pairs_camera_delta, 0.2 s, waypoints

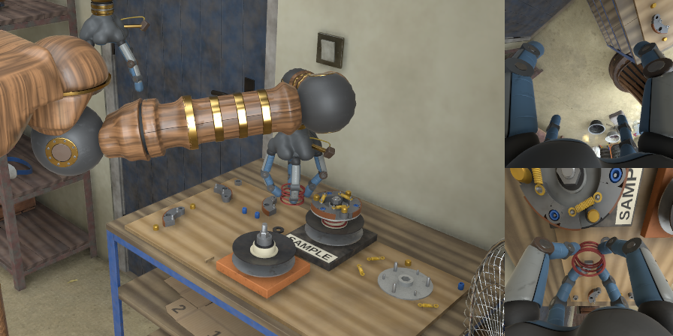R 103 58 1720, -2 90 44, -100 -2 -1, 52, tips 0 -36 178, 36 0 178, 0 36 178, -36 0 178. L -400 -247 1862, -3 90 43, 87 24 -44, 195, tips 0 110 179, 110 0 179, 0 -110 179, -110 0 179. Camera 900, 2 -90 -43

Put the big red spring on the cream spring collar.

R: position x=-13 y=-16 z=-50 rotation rx=+0.2 ry=+0.1 rz=-0.4 grip=-15 thumb thumb_x=+0 thumb_y=+11 thumb_z=-5 index index_x=-15 index_y=+0 index_z=-6 middle middle_x=+0 middle_y=-16 middle_z=-6 ring ring_x=+15 ring_y=+0 ring_z=-7 | L: position x=+0 y=+0 z=-1 rotation rx=+0.0 ry=+0.0 rz=+0.0
